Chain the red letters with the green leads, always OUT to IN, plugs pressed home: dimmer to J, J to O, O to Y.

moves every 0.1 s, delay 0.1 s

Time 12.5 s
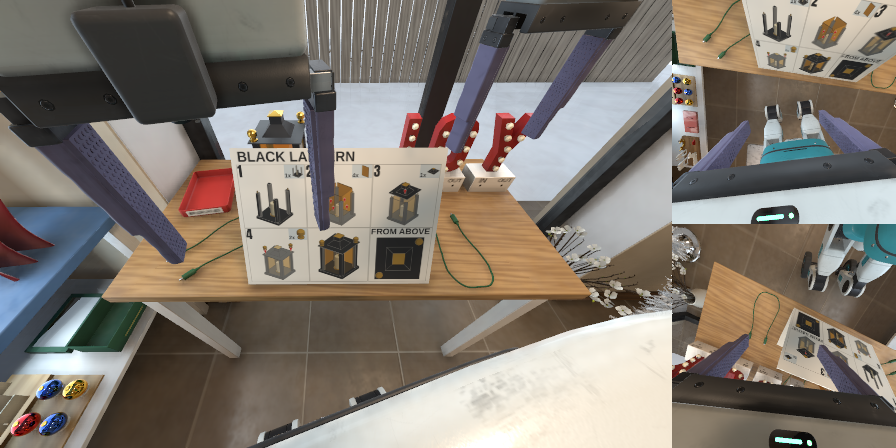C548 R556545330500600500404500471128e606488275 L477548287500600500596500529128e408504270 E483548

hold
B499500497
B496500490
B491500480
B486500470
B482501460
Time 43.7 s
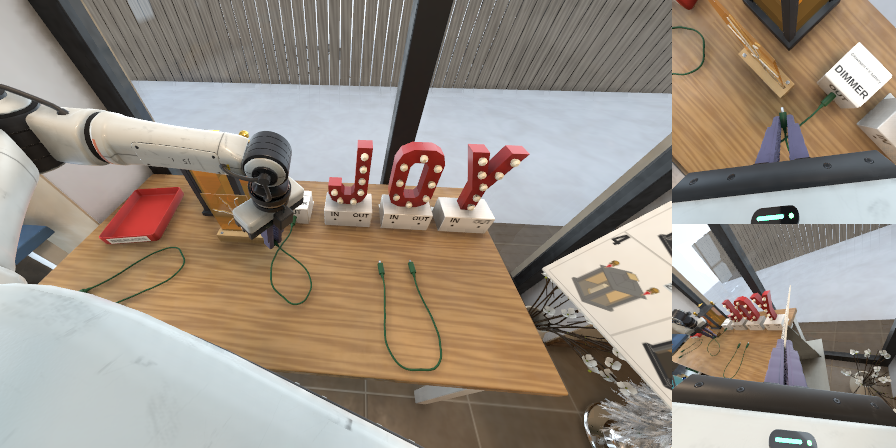C548 R653551278457550575585549516003e626537182 L459609337480596519570500572012e399533316 E521548

L528471508502525501500
L544488504500527499500
L552502502499528498500
L552512502498527497500
L546522506498525497500
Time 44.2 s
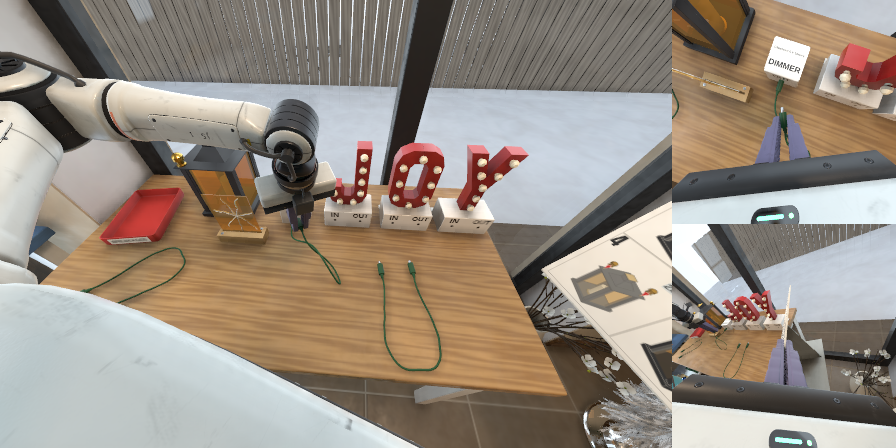C548 R653551278457550575585549516003e626538182 L484605339494596526597499525012e412530322 E521548

L539530511498524498500
L528533516499521500500
L519529519500517501500
L510520517500511500500
L503511513501506499500
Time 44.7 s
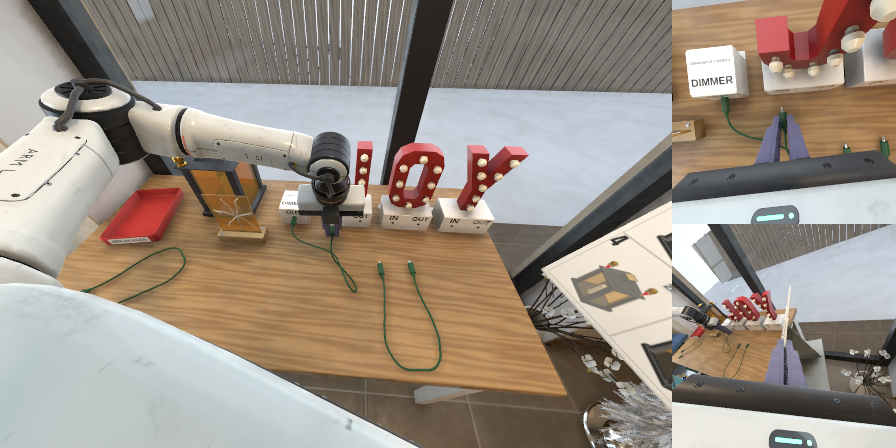C548 R653551278457550575585549516003e625538182 L496618347501597525600501495012e422537325 E521548

L500504507501503499500
hold
hold
hold
hold
L501500504
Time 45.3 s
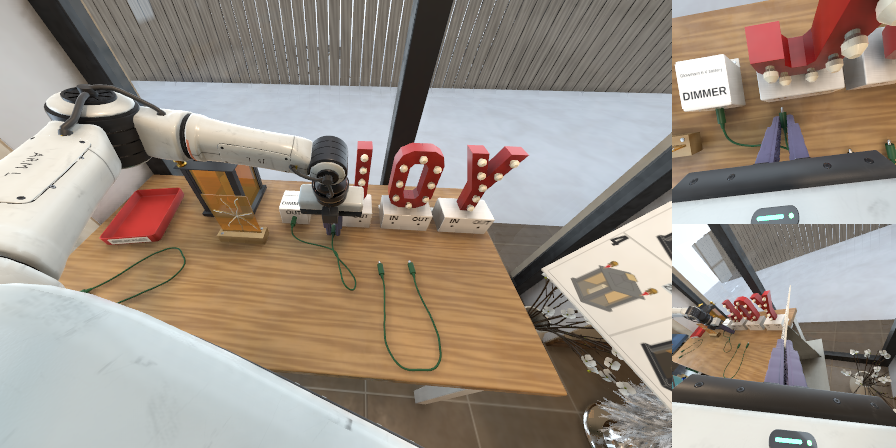C548 R653551278457550575585549516003e626538182 L496619349502597526600500492012e421538325 E521548

L502500509
L502500510
L501500510e504497501
Re500500500 L501500510
L501500511
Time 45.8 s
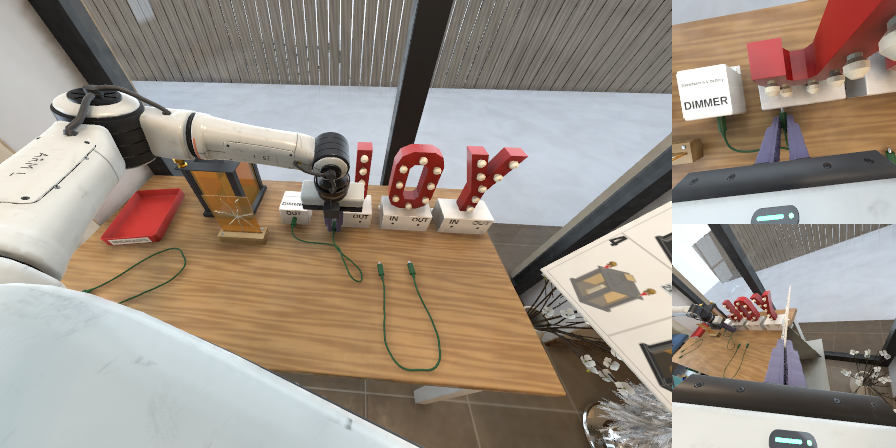C548 R653552278457549575585549517003e626538182 L497620353502597525600500493012e423538326 E521548

L501500513
L501500515
hold
L501500511
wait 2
L501500504
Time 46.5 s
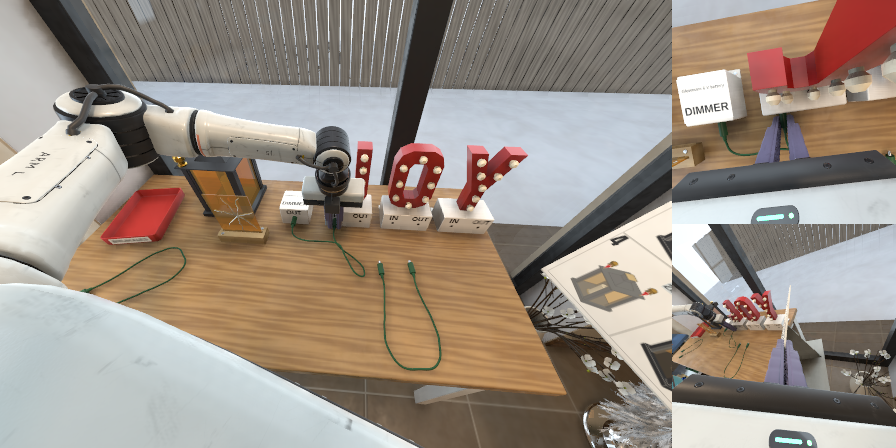C548 R653551278457550575585549517003e626538182 L497619355501597523600500492012e424538326 E521548

L500499499
L500499497
hold
hold
hold
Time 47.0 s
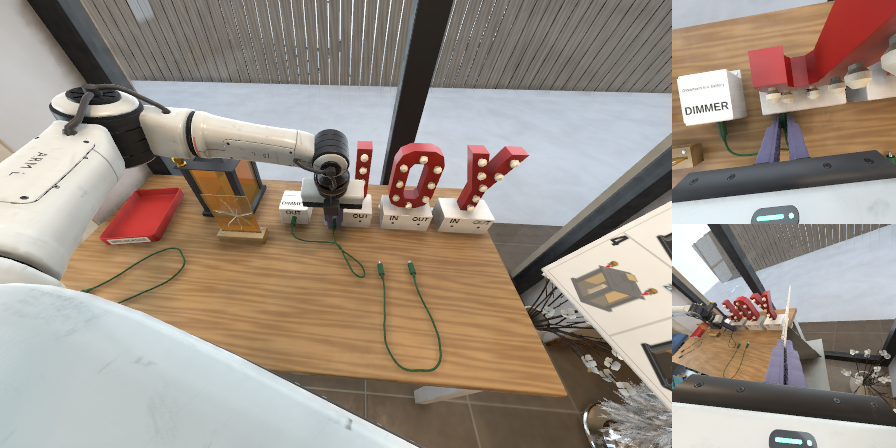C548 R653551278457550575585549516003e626538182 L496619354502597526600500493012e423538325 E521548

L500499499500500500522
L500499501
hold
L500497501
L500491497
L499485492500500501500
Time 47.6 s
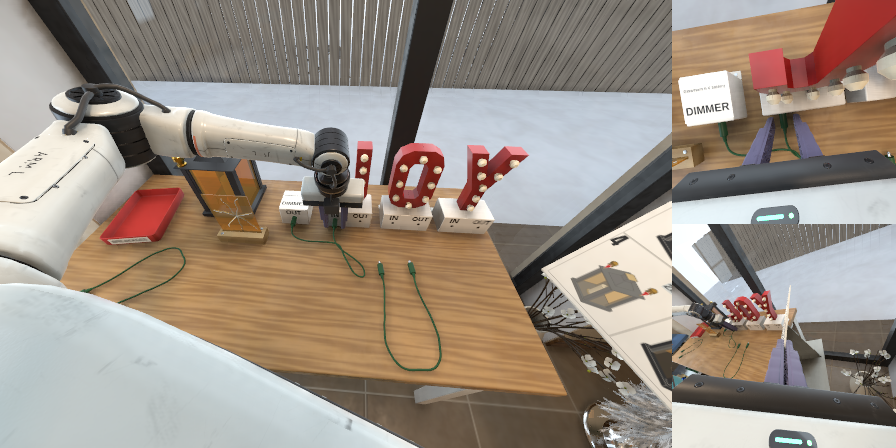C548 R653551278457550575585549516003e626538182 L497616354502597526600500493034e422537325 E521548

L503478486e504486500
L510474481500499501500
L522476471500498501500
L532482464499497501500
L538490460499497501500
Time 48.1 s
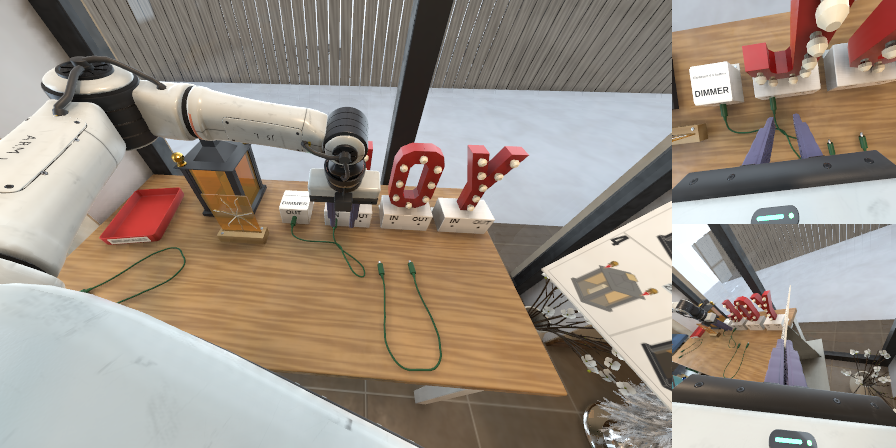C548 R653551278457550575585549516003e626538182 L505605342500597526600501495034e431530326 E521548

L540497460500497500500
L536504464500497499500
L530510470500497499500
L522513478
L514512486500499499500
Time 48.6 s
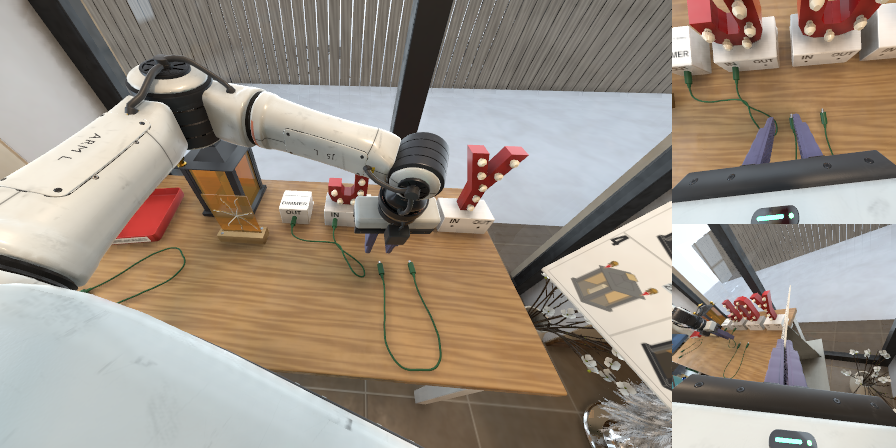C548 R653551278457550575585549516003e625538182 L523608324498596526600501500034e452532326 E521548

L506507494
L502503498
hold
hold
hold
L500508499500499499500
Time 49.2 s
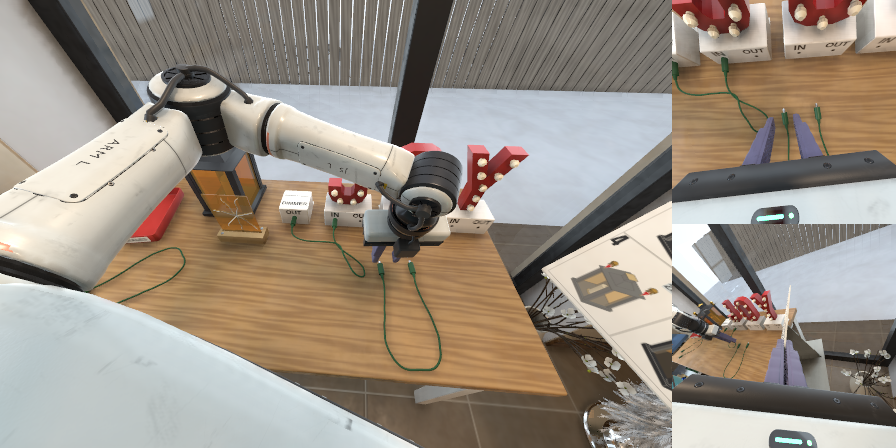C548 R653551278457550575585549516003e626538182 L525610322499597526600501501034e454533326 E521548

L501517498
L501524498500498500500
L501525498500498500494
L501522499
L500517499500500500488
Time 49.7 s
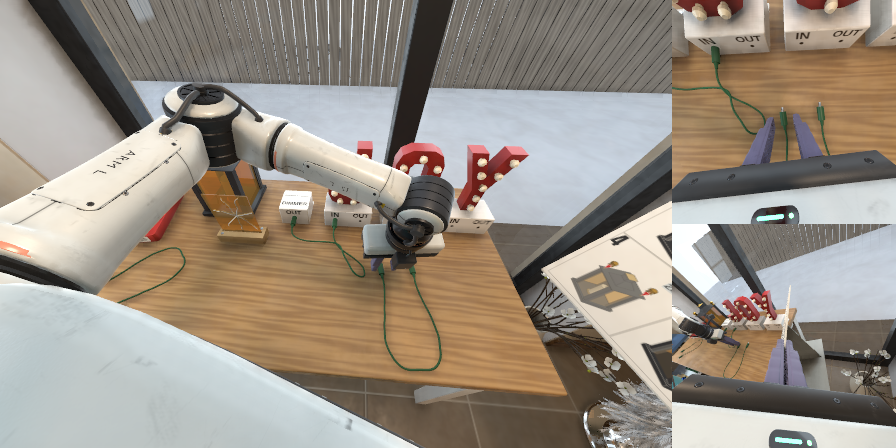C548 R653551278457550575585549516003e626538182 L525621321499597526600500504028e456539325 E521548

L500510499
L500505500
hold
hold
L500500500500500500478
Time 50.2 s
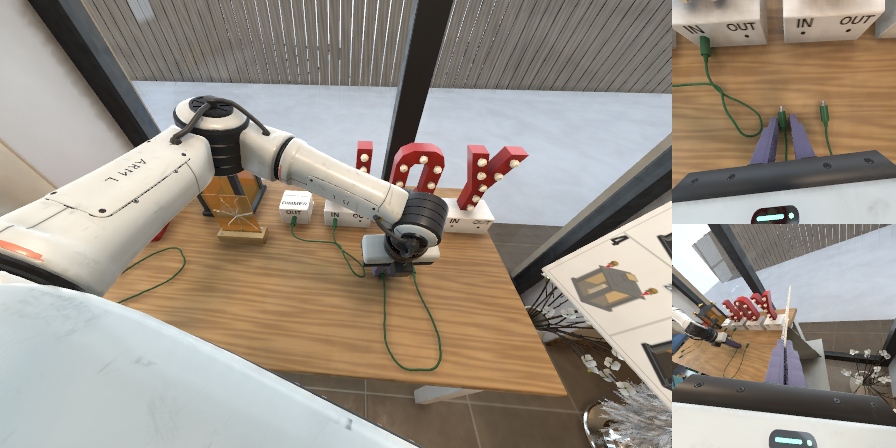C548 R653551278457550575585549516003e626538182 L525624321499597526600500504022e456541325 E521548

hold
hold
hold
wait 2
L496490507500502500500
L491480516499504500500
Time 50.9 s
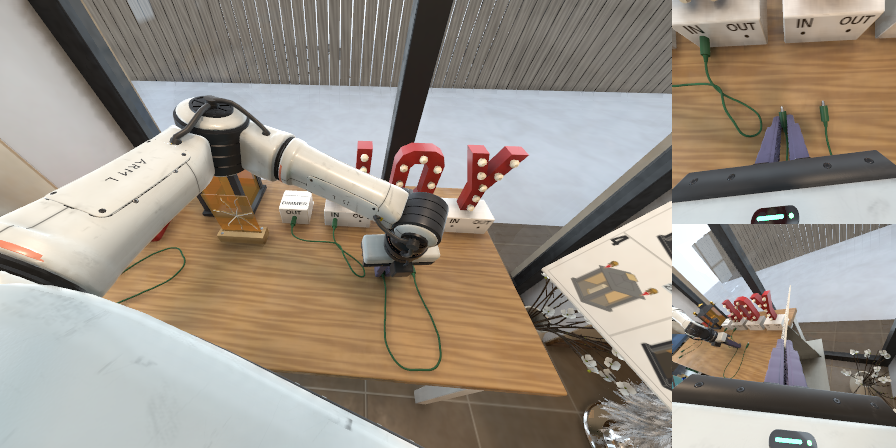C548 R653551278457550575585549516003e625538182 L525623322499596526600500503012e455540325 E521548

L483480530499504500500
L477488541500504501500
L477497545500503501500
L482503542501503501500
L490505530501503500500
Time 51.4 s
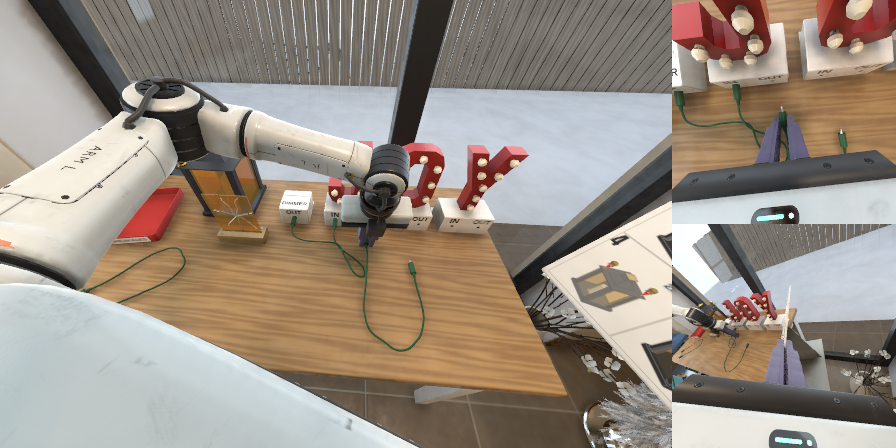C548 R653551278457550575585549516003e626538182 L515618342500597525600501496012e441537327 E521548

L496504518501503499500
L499502509
hold
hold
L500500499500501500500
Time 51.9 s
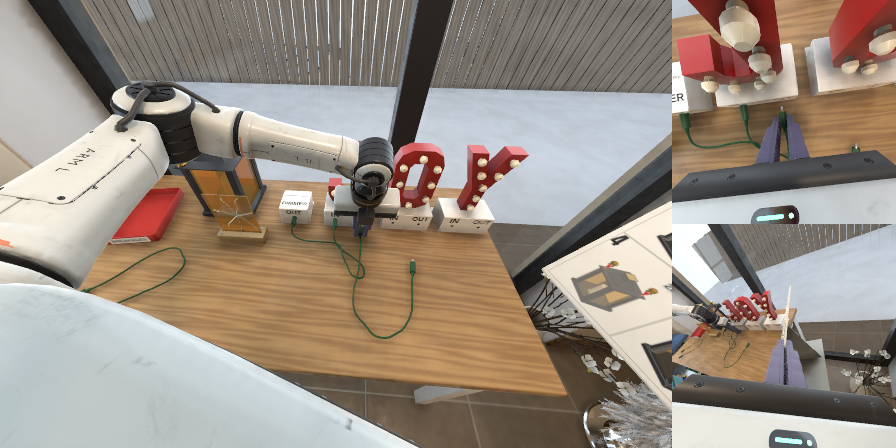C548 R653551278457550575585549516003e626538182 L514619348501597526600500493012e439537327 E521548

hold
hold
hold
L500500503
L500500507
L501500509
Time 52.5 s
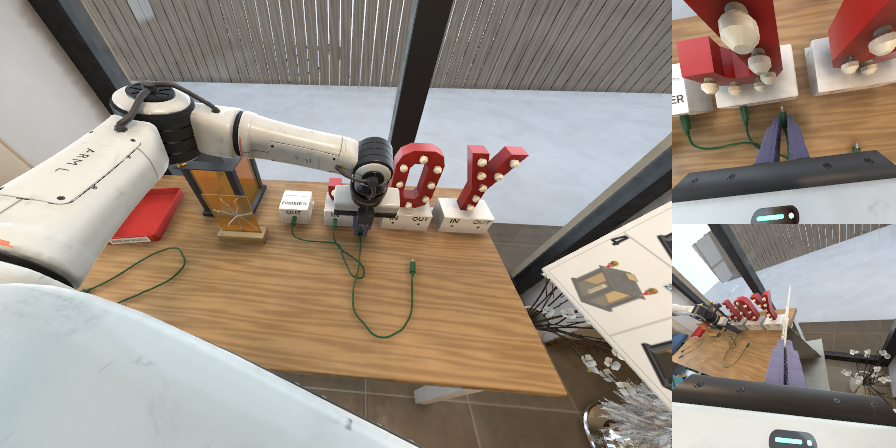C548 R653551278457550575585549516003e626538182 L514619349502597526600500492012e439537327 E521548

L501500510
L501500510e502498500
L501499510e502498500
L501500512e502499500
L501500514
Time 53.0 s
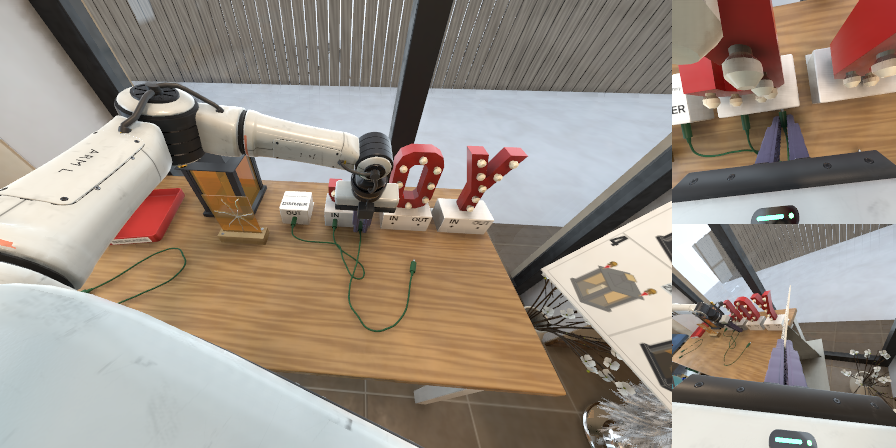C548 R653552278457550575585549516003e626538182 L514620353501597525600501492012e440538327 E521548

L501500512
hold
hold
L500500504
L500499498
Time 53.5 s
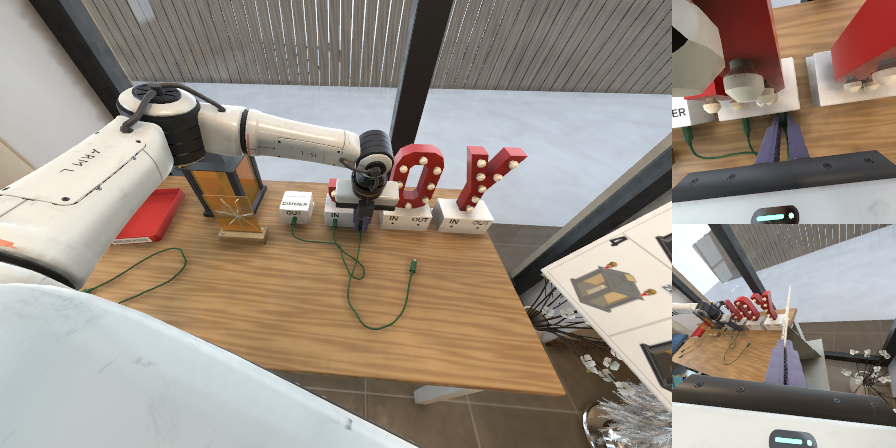C548 R653552278457550575585549516003e625538182 L514620353501597525600501492012e440538327 E521548

L500499497
hold
hold
L500499499499500500522
L501499501
hold
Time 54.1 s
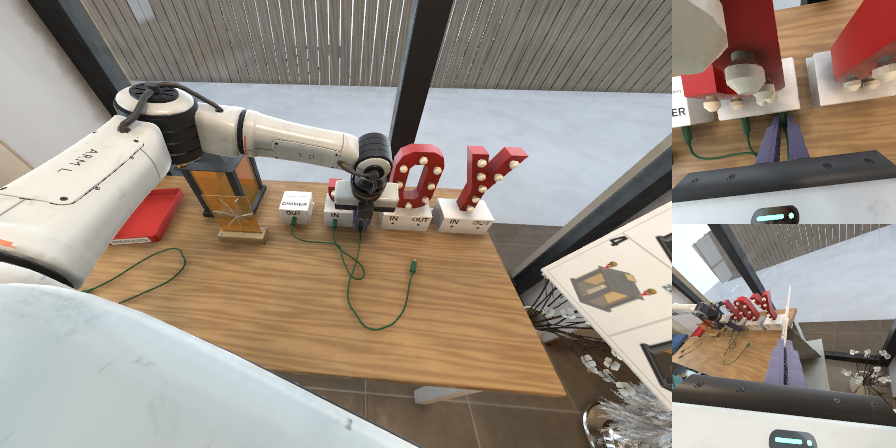C548 R653552278457550575585549516003e626538182 L514620353502597526600500492012e440538327 E521548

L500498500
L498490496
L500481490500501500500
L510472481500504500500
L522470473499508500500
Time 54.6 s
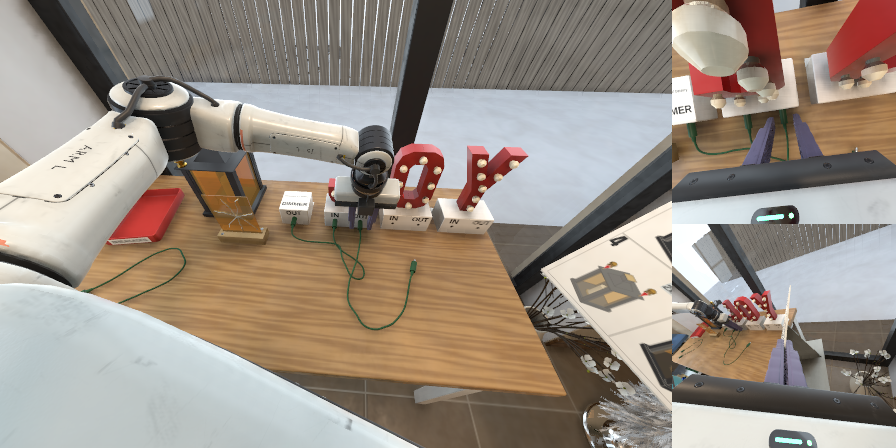C548 R653552278457550575585549516003e626538182 L515614350502597526600500491034e440534327 E521548

L537476465499512501500
L547487460500515501500
L550498460500515500500
L545507464500513499500
L533512473500510499500
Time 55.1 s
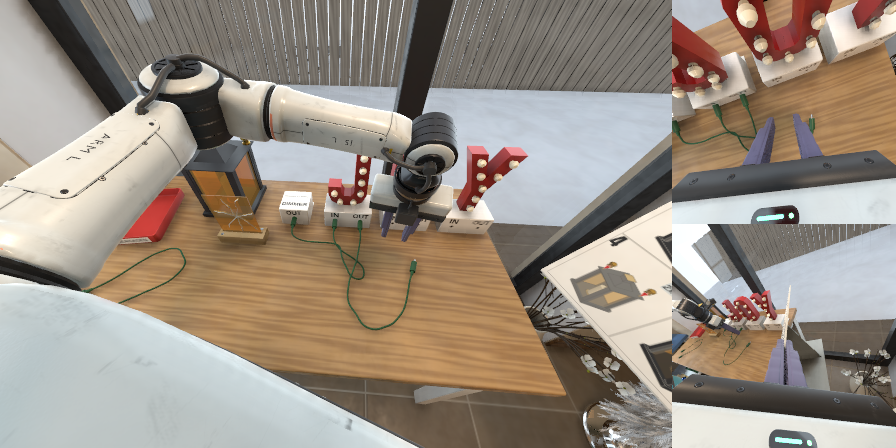C548 R653552278457550575585549516003e625538182 L539607329508597524594501465034e460532324 E521548

L521514483501506499500
L510509492500503499500
L503503498
L500500500
hold
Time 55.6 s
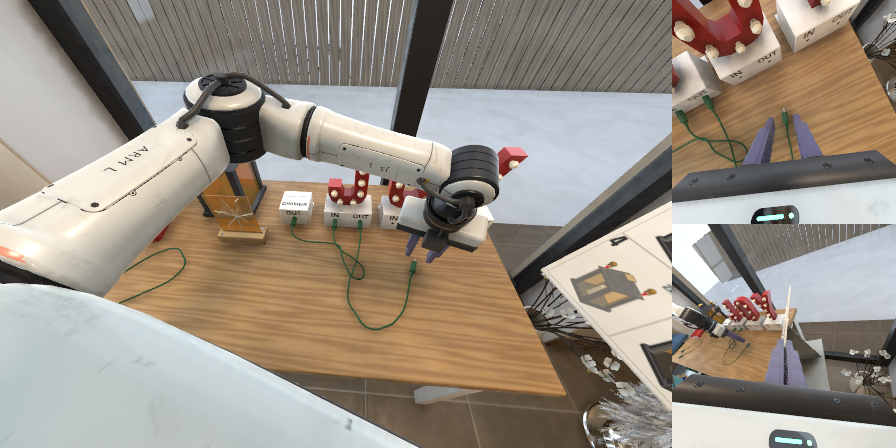C548 R653552278457550575585549516003e626538182 L545610324510597523592500460034e465534323 E521548

hold
L500509500
L501518499500499500500
L501524498
L501524498501499500494
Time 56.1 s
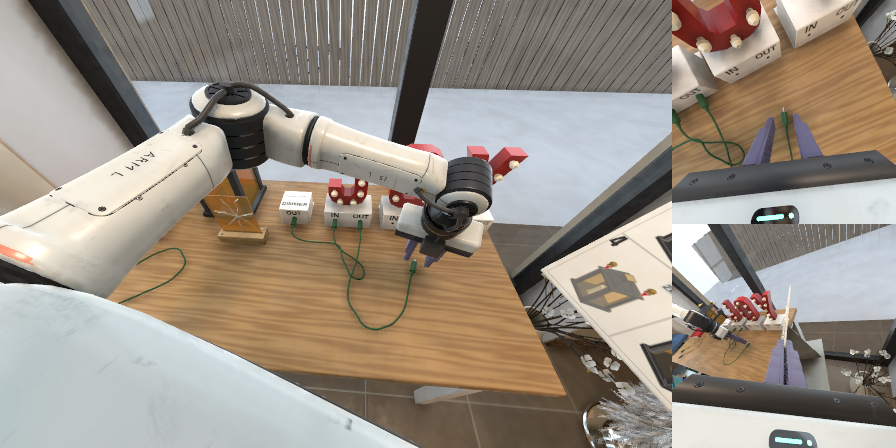C548 R653552278457550575585549516003e625538182 L545617324510597523592500461034e466537322 E521548

L500522499
L500516500500499499488
L500510500
L500505500500500500500
L500502500
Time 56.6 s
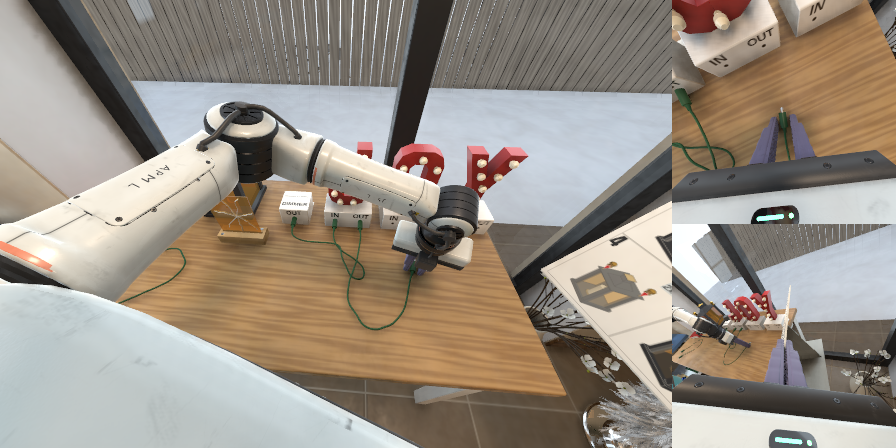C548 R653552278457550575585549516003e626538182 L545625323510597524592500462022e467541322 E521548

hold
L500500500500500500478
hold
hold
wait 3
L496493508500497500500
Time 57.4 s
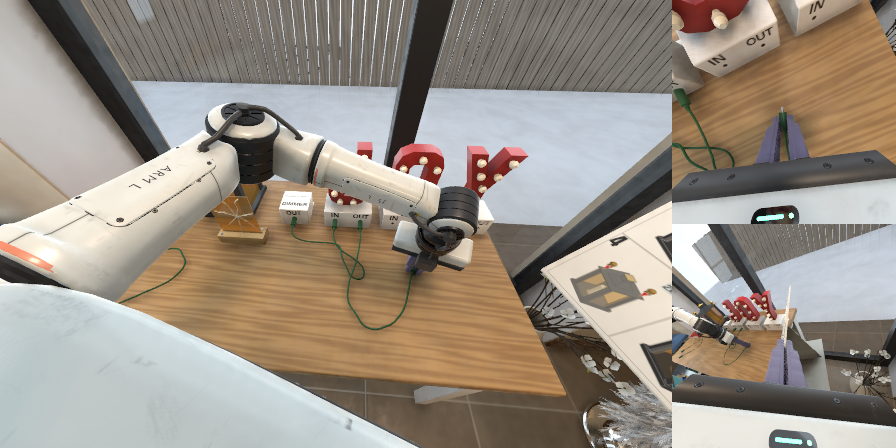C548 R653552278457550575585549516003e626538182 L545625323510597524592500462012e467541322 E521548

L492486517501492500500
L486483528501487500500
L481486535500483500500
L481493536499483500500
L485499532499486500500
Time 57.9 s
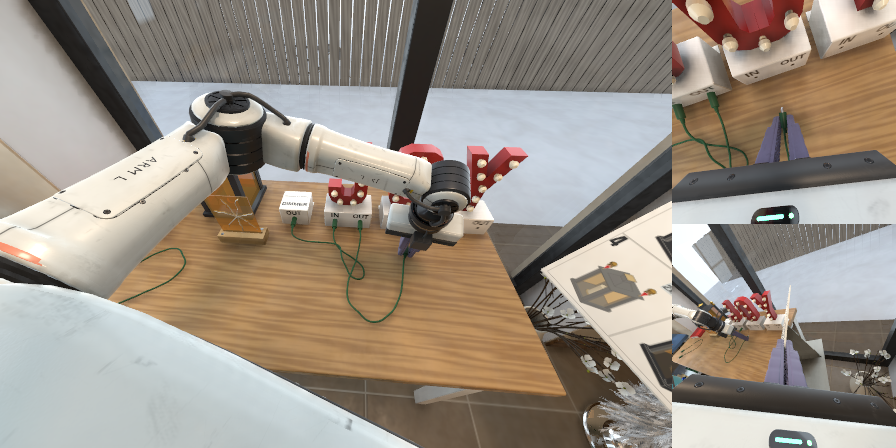C548 R653552278457550575585549516003e626538182 L538618338504597525599500485012e461538324 E521548

L492503523500492500500
L499503514
L502502506
L501501501
hold
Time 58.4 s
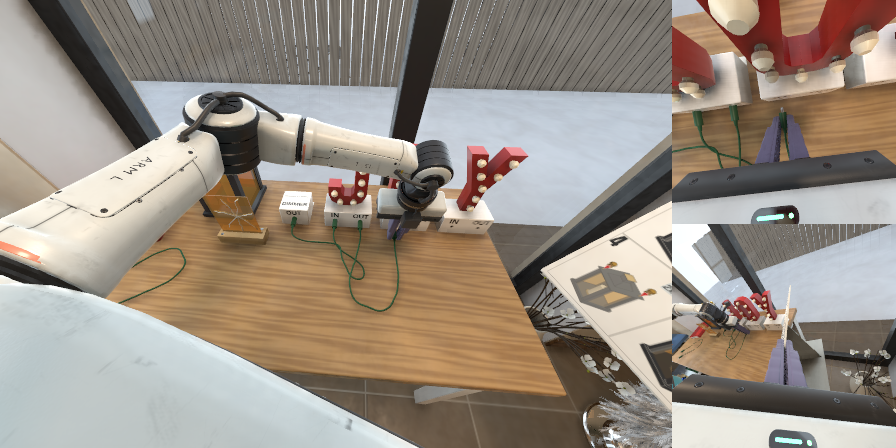C548 R653552278457550575585549516003e625538182 L536619345502597526600500492012e461539324 E521548

hold
L500500500
hold
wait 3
L500500505
L501500509
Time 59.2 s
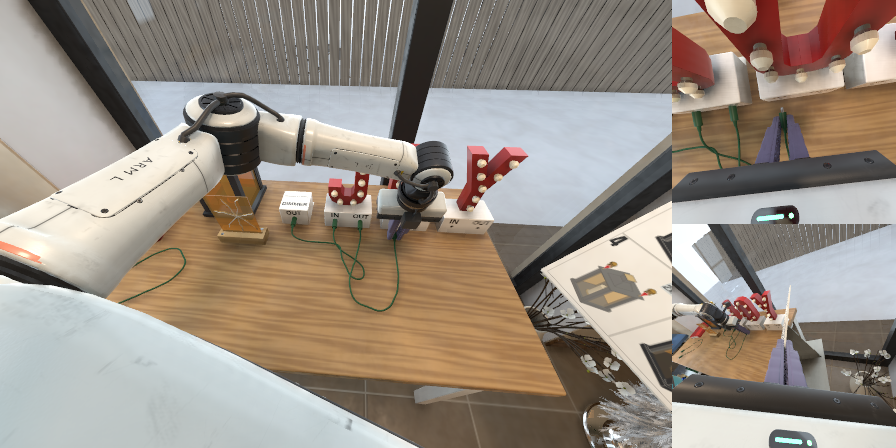C548 R653552278457550575585549516003e626538182 L536620346502597526600500492012e461539324 E521548

L501500510
L501499511
L501499511
L501499511
L501499512
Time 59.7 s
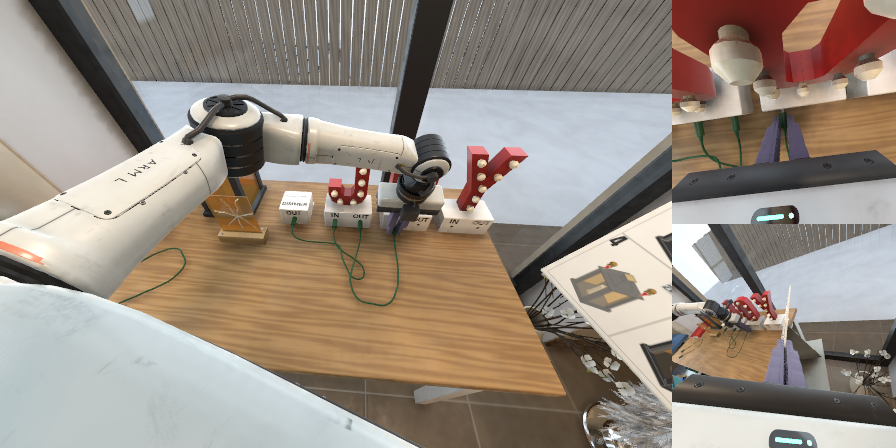C548 R653552278457550575585549516003e626538182 L536620351501597524600501492012e462540324 E521548

L501499514
L501499513
hold
hold
L500499504
L500499498
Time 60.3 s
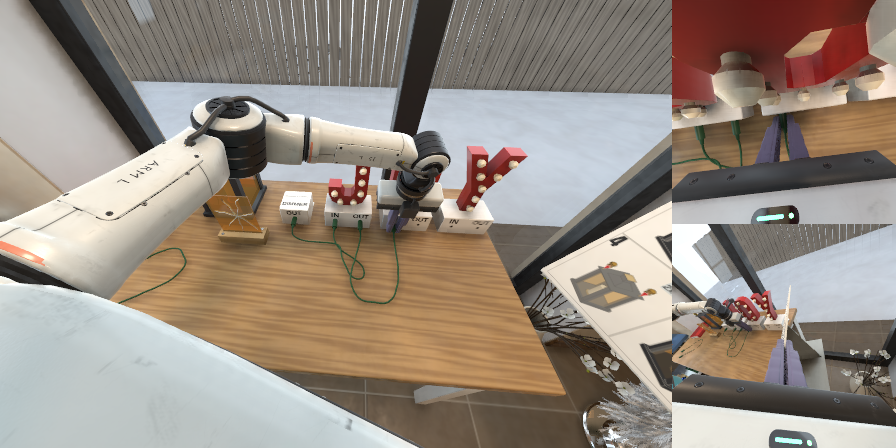C548 R653552278457550575585549516003e626538182 L536620352501597524600501492012e463540324 E521548

L500499497
hold
hold
L500499499500500500522
L500499501
hold
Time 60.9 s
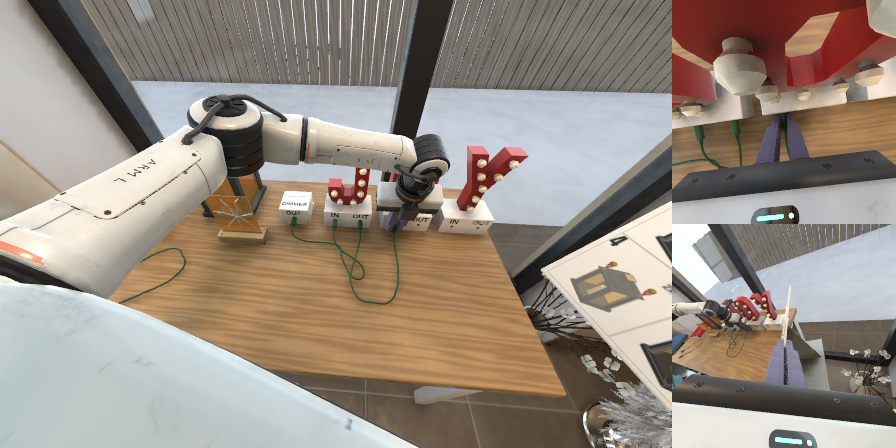C548 R653552278457550575585549516003e626538182 L536620352502597526600500492012e462540324 E521548

L500497500
L500490496
L499481490500499499500
L491471485497497498500
L480465481494494498500
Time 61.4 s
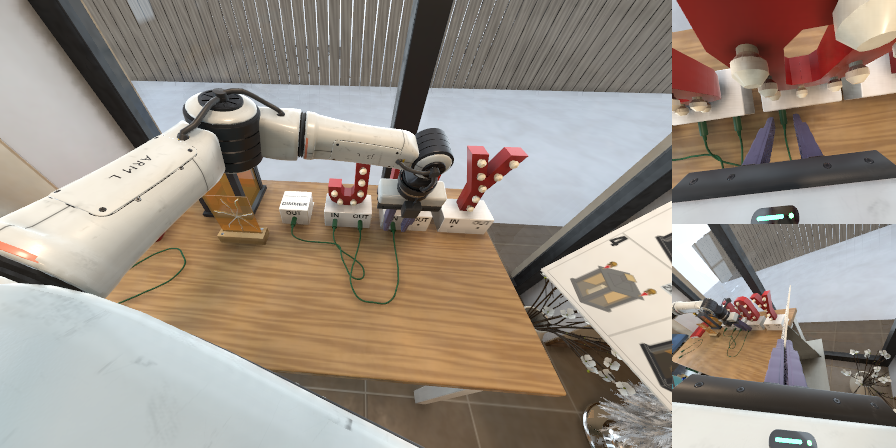C548 R653552278457550575585549516003e625538182 L536614349503597526600499493034e459536325 E521548

L462469479489489497500
L447477477484484496500e444491506
L439485478483481496500e436497502
L437491480483479497500e433501496
L436496481484478498500
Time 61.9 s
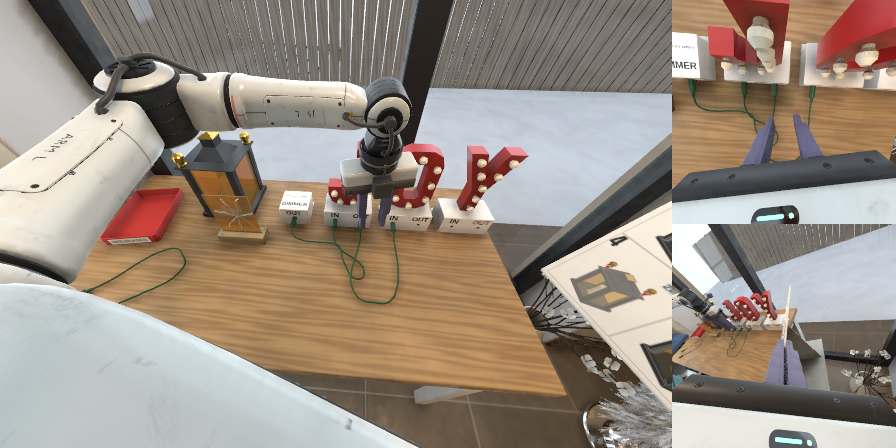C548 R653551278457550575585549516003e626538182 L508600337507600501597493524034e429531326 E521548

L435498482485478499500
L434499482487478500500
L435500483488477500500
L435502483489476501500
L435503484491475503500
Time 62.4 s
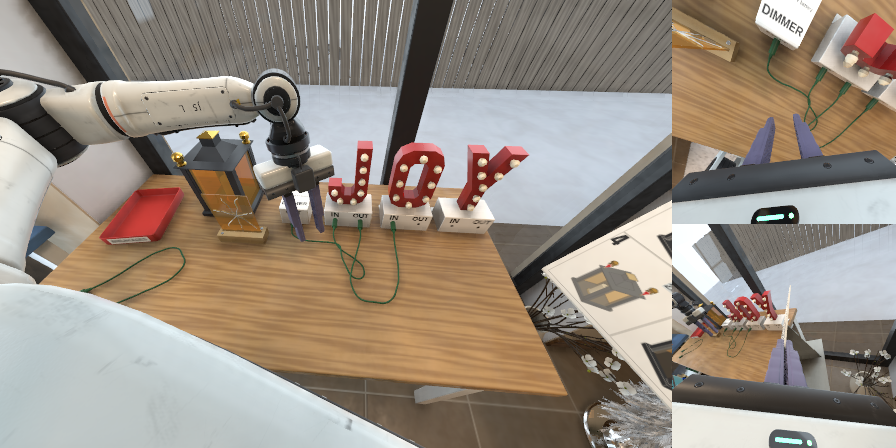C548 R653551278457550575585549517003e626538182 L477599329512598485580499559034e394535313 E521548

L435503484493474504500
L436503483494474505500
L436503483495473506500
L436503483496472507500
L436503483497472508500
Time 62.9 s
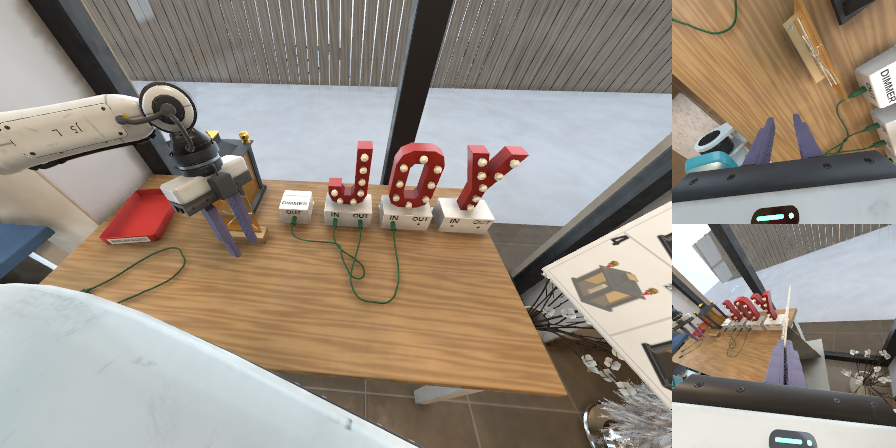C548 R653551278457550575585549516003e626538182 L442600320514597481542511590034e370538285 E521548

L435503483498472510500
L436504482499472511500e484507446
L436504480500471512500e489509446
L436503479500471514500e493506451
L436503478500472515500e496497453
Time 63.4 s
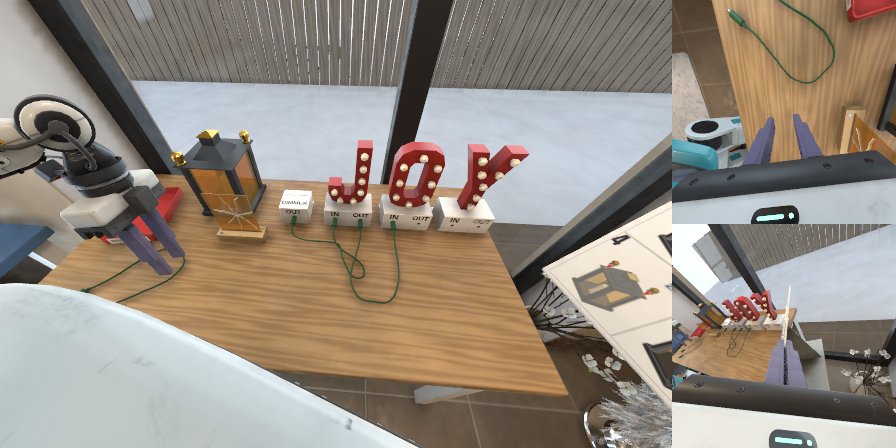C548 R653551278457550575585549517003e626537182 L408602310506599486488515598034e362542256 E521548

Re500500501 L435504476499473517500e499483458
L436504474499474518500e502477464
L441507474498476518500e504472474
L448511476498480517500
L461513482498487514500
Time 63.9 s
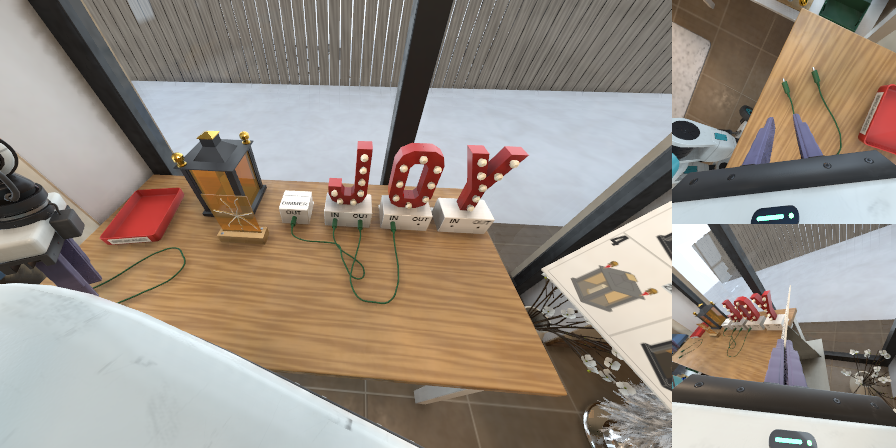C548 R653551278457550575585549516003e626538182 L375604297483597481441505580034e363531238 E521548

L475514488498492509500
L488509494
L496503498
L499500499500500501500
hold
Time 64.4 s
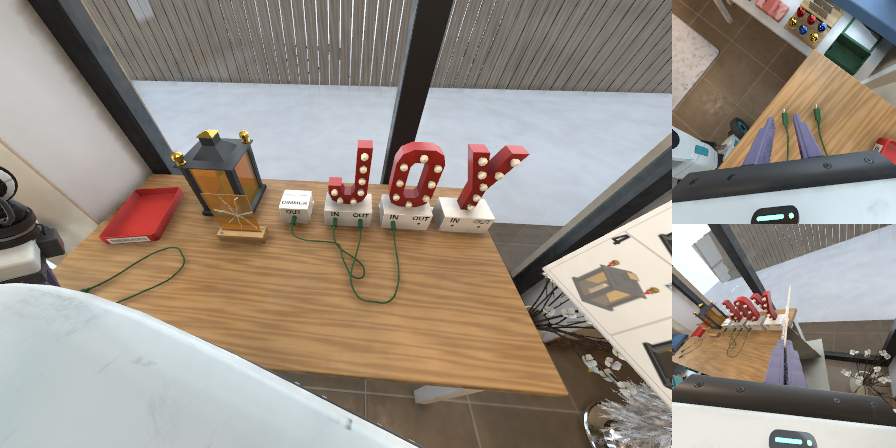C548 R653551278457550575585549516003e626538182 L366609292475594477432500574034e363529237 E521548

hold
hold
L500510501
L500519501
L500525501500500499500
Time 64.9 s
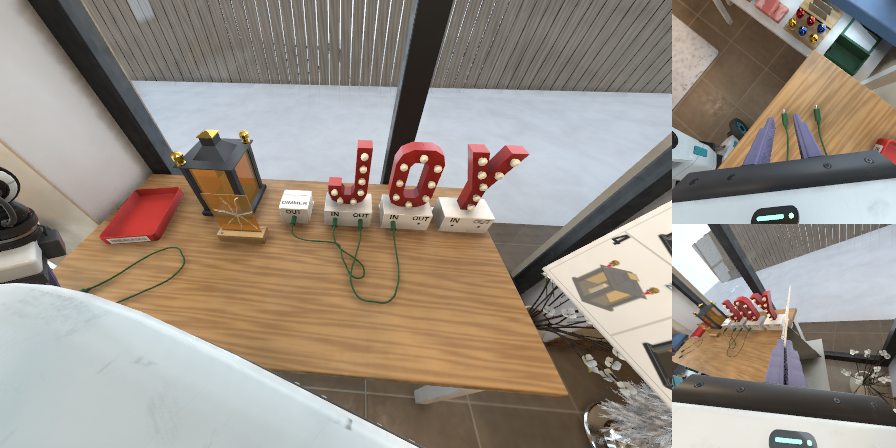C548 R653551278457550575585549516003e626537182 L366613293474594477432500574034e363529239 E521548

L500526502500500499494e498506509
L499522501
L500517501500501500488
L500510499
L500505500
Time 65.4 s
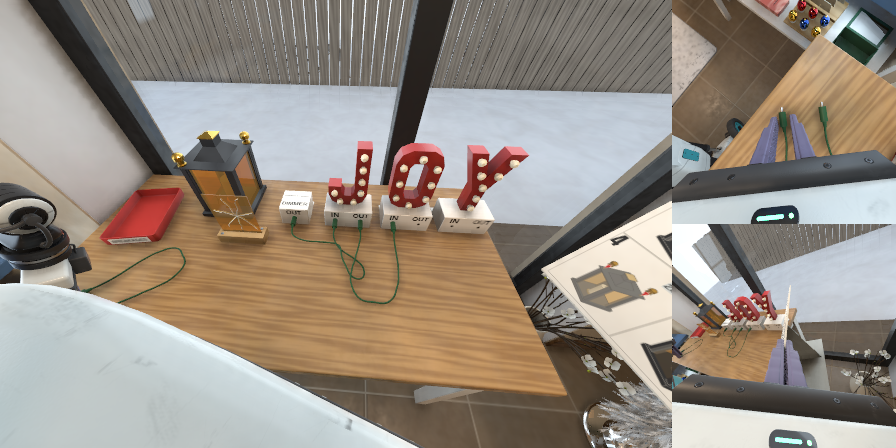C548 R653551278457550575585549516003e626538182 L366624293475594476433501574022e362531243 E521548

hold
hold
L500501500501500500478
hold
hold
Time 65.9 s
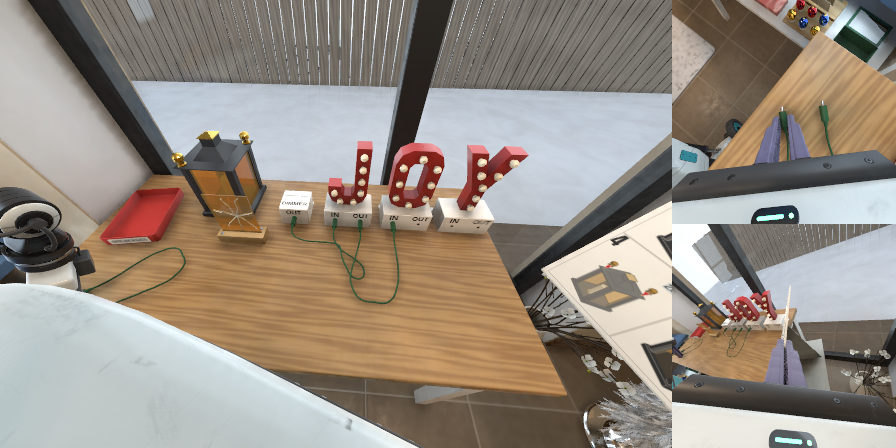C548 R653551278457550575585549516003e626538182 L366624293474594477433500574012e362531242 E521548

hold
hold
hold
L500489500499501498500
L498475501498503498500
L492460503500506500500e502497485
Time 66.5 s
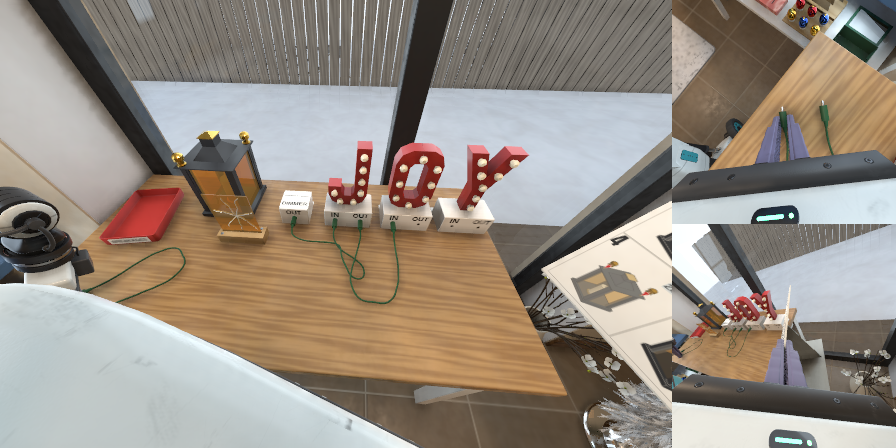C548 R653551278457550575585549516003e626538182 L366621293476594477434501575012e363530241 E521548

L486448506502509502500e503497480
L480434508505511505500e506488478
L475421510508512508500e509479476
L472412511511512512500e510482474
L470409511514512514500e509492475
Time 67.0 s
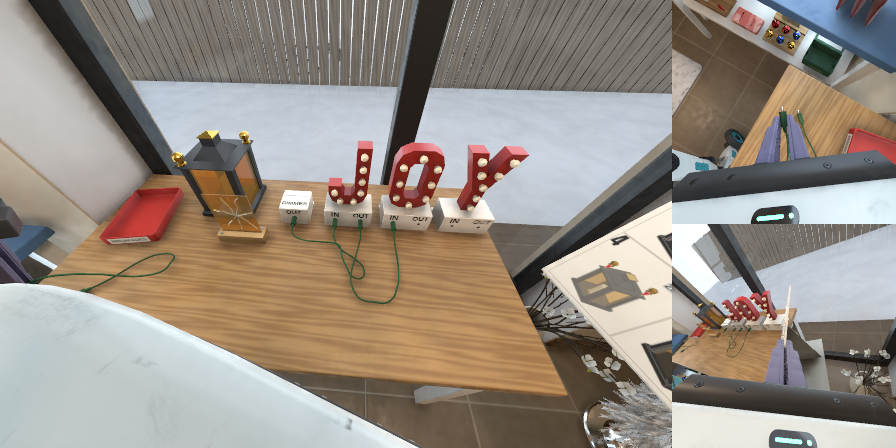C548 R653551278457550575585549516003e626538182 L356586297465593492450488586012e366524228 E521548

L471412511515511516500e508495478
L473415510515511516500e507496483
L478419509515511516500e506498486
L483423508516511514500e503504491
L490434506514511512500e501507494
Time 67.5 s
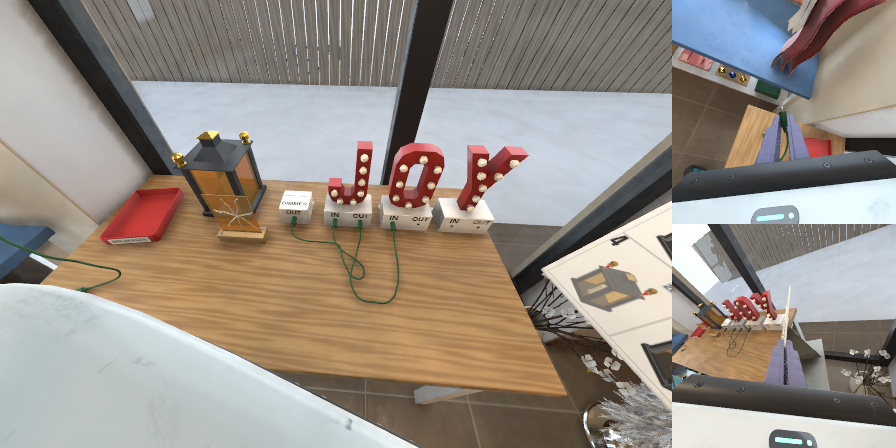C548 R653551278457550575585549516003e625538182 L342536303442576530479451584012e370523219 E521548

L495445505512512510500e501506496
L497456505510512508500e501506496
L499465505509511506500
L501468505510511504500
L505468505513512502500
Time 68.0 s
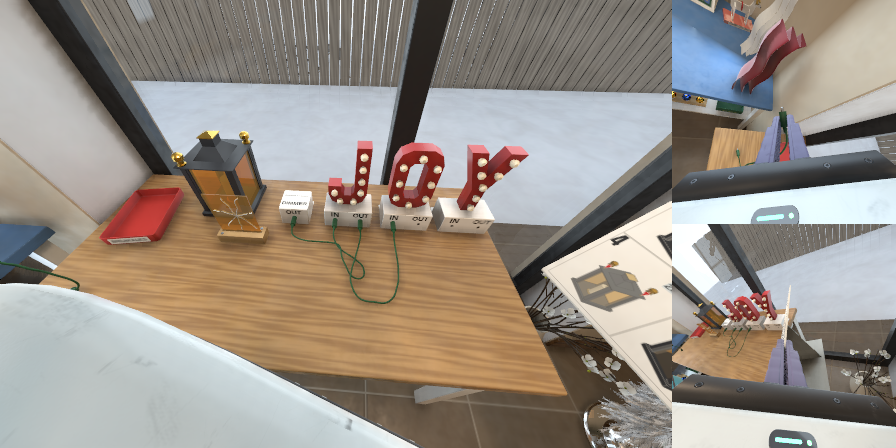C548 R653551278457550575585549516003e626538182 L341514305441561553502436576012e370527217 E521548

L512463506516514502500e495520504
L520458508518516503500e492521513
L527463510517518503500e492521515
L533473510514519503500
L538485511509519503500
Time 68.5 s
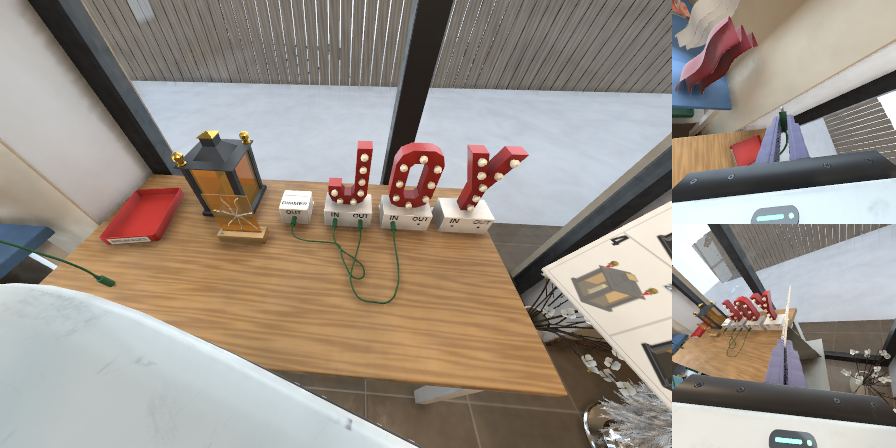C548 R653551278457550575585549516003e626538182 L354494310462536585527416548012e367537222 E521548

L541494512505519502500
L548498513503521503500
L555498514503523504500
L564498516503526505500
L572498517502528506500
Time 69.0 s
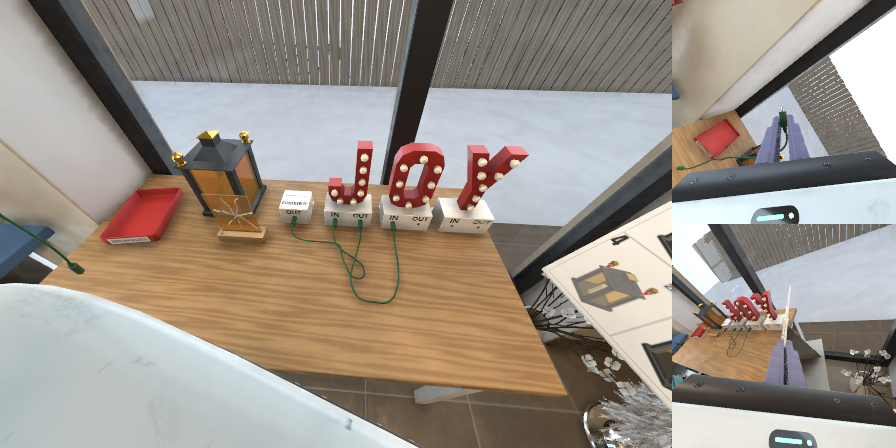C548 R653551278457550575585549516003e626538182 L378491316493528596546416528012e364542232 E521548

L577498517502529507500
L580497516503529506500
L582498515502529505500
L583499514501530504500
L583499514500529502500
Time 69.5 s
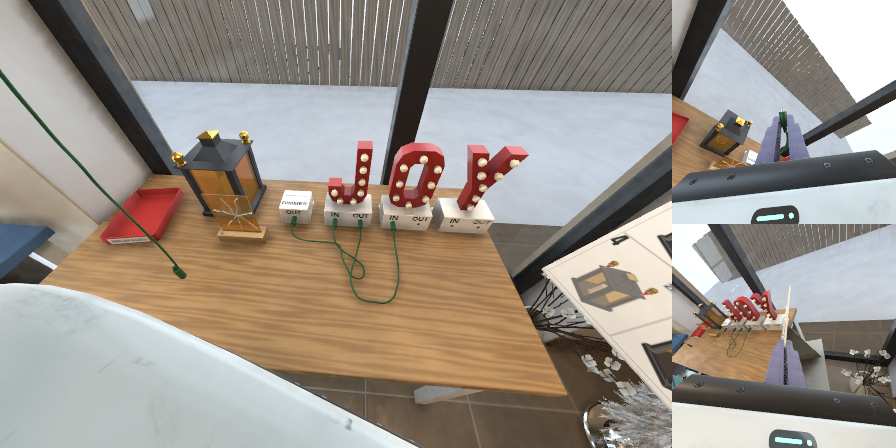C548 R653551278457550575585549516003e626538182 L421490325540527588562422496012e362538255 E521548

L583500513499528500500
L582500512498527498500
L581500511497526497500
L581501510496524495500e532496563
L580501509495522494500e536498556
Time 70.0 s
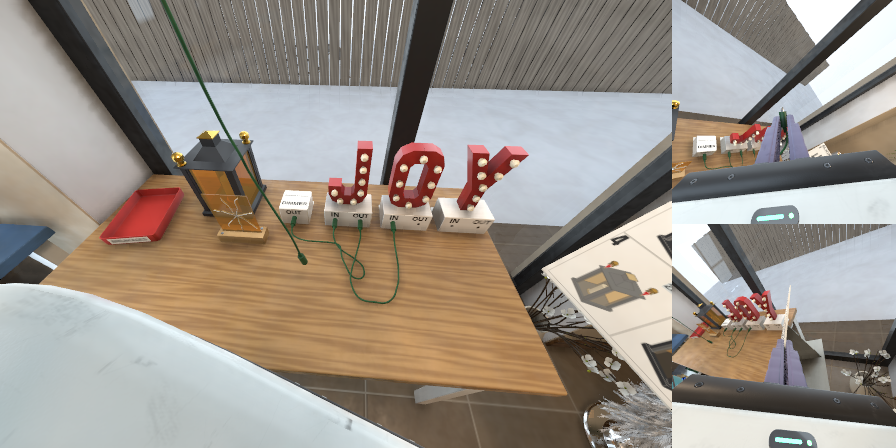C548 R653551278457550575585549516003e626537182 L466491331578529555551420468012e374534291 E521548

L578501509495519494500e542500553
L578501510494517494500e548502550
L577501510494514494500e550502543
L575501509495511494500e552500536
L573501506496508494500
